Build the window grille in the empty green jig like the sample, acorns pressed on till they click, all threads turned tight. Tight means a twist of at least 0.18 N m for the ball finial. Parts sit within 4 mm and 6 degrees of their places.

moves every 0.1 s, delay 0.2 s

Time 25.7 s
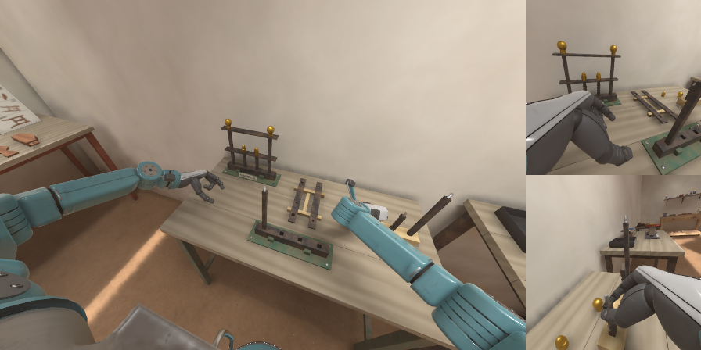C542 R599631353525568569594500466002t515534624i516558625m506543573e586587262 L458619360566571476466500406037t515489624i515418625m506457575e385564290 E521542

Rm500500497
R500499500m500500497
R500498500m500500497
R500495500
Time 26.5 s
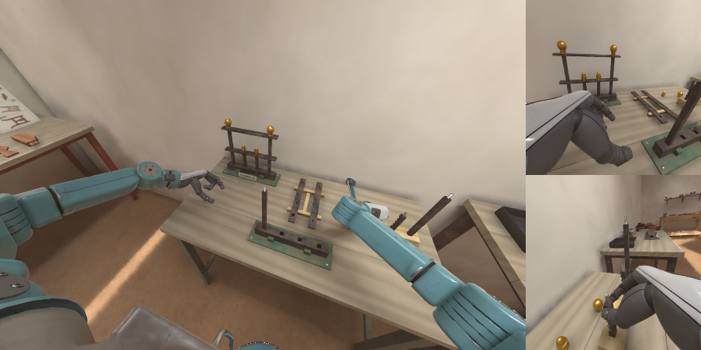C542 R599629353525568569594500466001t515535624i517558625m506544566e587586262 L458619360566571476466500406037t515489624i515418625m506457575e385564290 E521542

R499477500500499500500e510492501
R497477499500497500500m500501498e512492499
R494480498500494499500
R490484498500490499500
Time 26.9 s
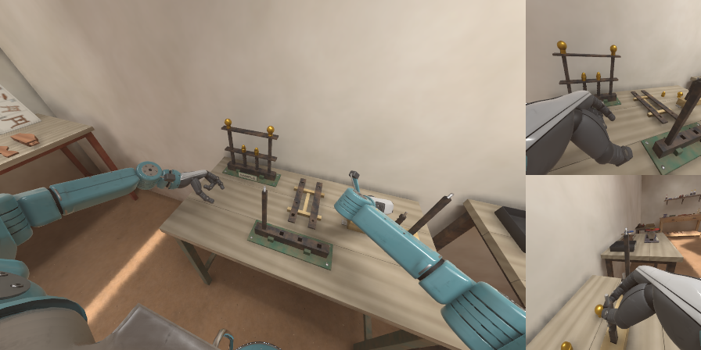C542 R598620353524568569594500467001t515535624i517558625m506544564e591584262 L458619360566571476466500406037t515489624i515418625m506457575e385564289 E521542

R485488497500487500500
R480493496500485500500
R476497495500482500500
R471500494500481500500e514502487
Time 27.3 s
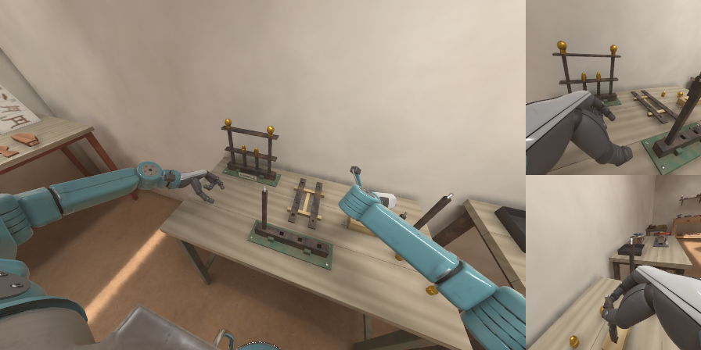C542 R593614352514568572598500481002t515535624i517558625m506545562e596584259 L458620360566571476466500406037t515489624i515418625m506457575e385564290 E521542

R468500493500480500500t504517494e512501489
R466500493500480500500e510501490
R464500493500480500500e508501491
R462501493500480501500e506500493
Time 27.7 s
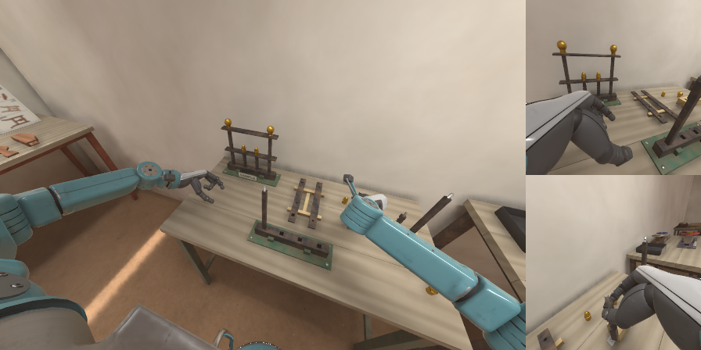C542 R580614349494568573600499509002t515535624i517558625m506545562e601585254 L458619360566571476466500406037t515489624i515418625m506457575e385564289 E521542

R462500493500481501500e505500495
R462500492500481500500e503500496
R462500493500480500500e503500498
R462500493500480500500e502498499
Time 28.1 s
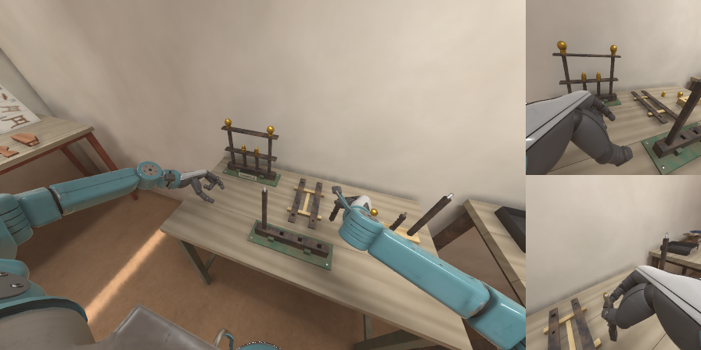C542 R563614346473568568593500537002t515535624i517558625m506545562e603585252 L458619360566571476466500406037t515489624i515418625m506457575e385564290 E521542

R462500493500480501500e501498501
R462500493500480501500e500497502
R463500493500480500500e500497504
R464499494500480500500e500495505
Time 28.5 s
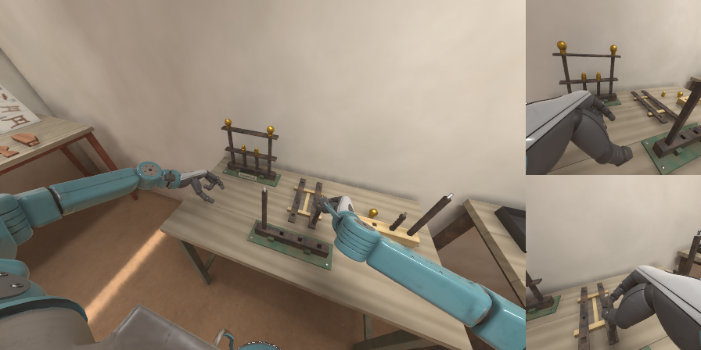C542 R546615343455568558579500562002t515535624i517558625m506545562e603584252 L458620360566571476466500406037t515489624i515418625m506457575e385564290 E521542

R466500495500480500500e499494506
R469501495500481501500e500494506
R473502496500482501500e500493507
R478503497500484500500e500493506
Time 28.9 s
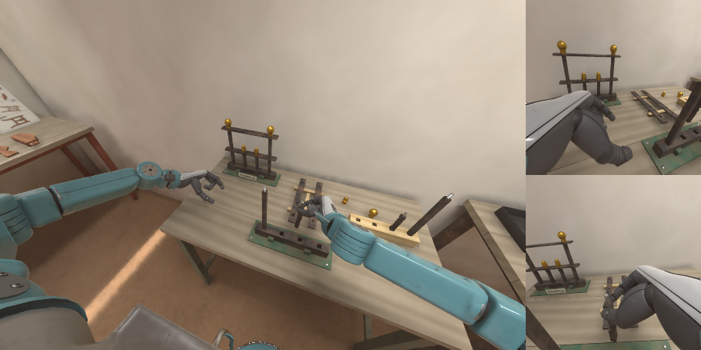C542 R531615340441568542558499582002t515535624i517558625m506545562e603582255 L458620360566571476466500406037t515489624i515418625m506457575e385564290 E521542

R484504498500487500500e499494505
R489506498500490500500e500496504
R493507499500494500500e500498503
R496505499500496500500
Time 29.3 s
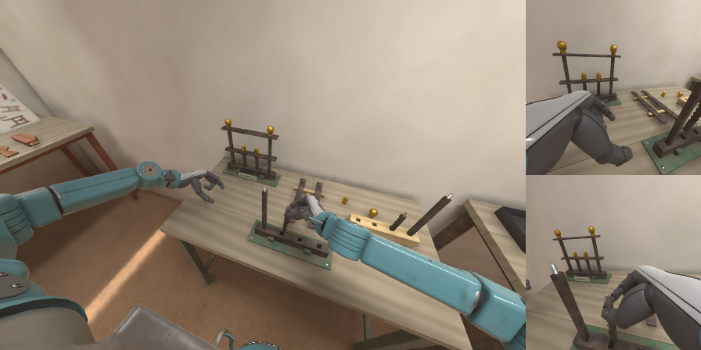C542 R522617338433568529539500592002t515535624i517558625m506545562e602580257 L458620360566571476466500406037t515489624i515418625m506457575e385564290 E521542

R499504500t505517494
hold
hold
R500500499
